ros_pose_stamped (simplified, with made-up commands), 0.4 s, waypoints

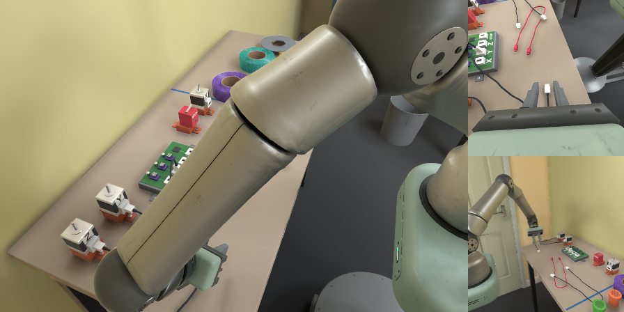R 451 230 61, -11 -69 -72, -99 14 2, 29. Camera 300 488 578, 28 -66 -70, -92 -38 -1
pose: {position: {x: 0.4507, y: 0.2296, z: 0.0612}, orientation: {x: 0.610, y: -0.698, z: 0.241, w: 0.289}}
gripper: {position: 0.0288}

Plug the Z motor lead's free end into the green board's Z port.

pose: {position: {x: 0.4496, y: 0.2288, z: 0.0566}, orientation: {x: 0.588, y: -0.714, z: 0.242, w: 0.293}}
